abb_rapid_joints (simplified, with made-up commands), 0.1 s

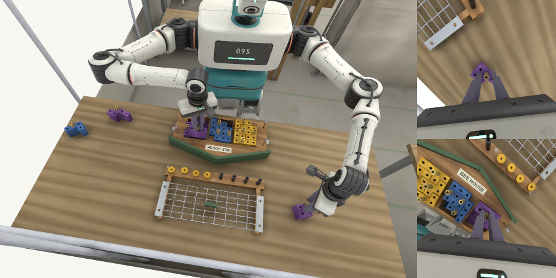R joints 97 45 -87 128 -81 93 -120, 334 -151 121, 0 0 -100, 40 -92 0, 13. L joints 96 28 -104 53 101 -85 -96, 612 268 72, 0 0 -100, -86 50 0, 30. Torso joints 327. Base. Camera 826 -118 878, -50 1 -87, -4 100 4
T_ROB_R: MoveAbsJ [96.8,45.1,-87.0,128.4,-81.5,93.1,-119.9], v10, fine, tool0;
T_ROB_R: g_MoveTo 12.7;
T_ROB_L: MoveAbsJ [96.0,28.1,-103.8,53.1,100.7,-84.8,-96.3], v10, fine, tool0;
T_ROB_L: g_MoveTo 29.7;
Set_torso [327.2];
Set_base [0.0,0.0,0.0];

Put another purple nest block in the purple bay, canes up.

T_ROB_R: MoveAbsJ [95.7,45.4,-87.8,129.0,-83.1,92.3,-119.7], v80, fine, tool0;
T_ROB_R: g_MoveTo 0.0;
T_ROB_L: MoveAbsJ [95.2,28.2,-103.7,53.3,100.3,-84.0,-96.2], v60, fine, tool0;
Set_base [-0.1,0.0,0.0];
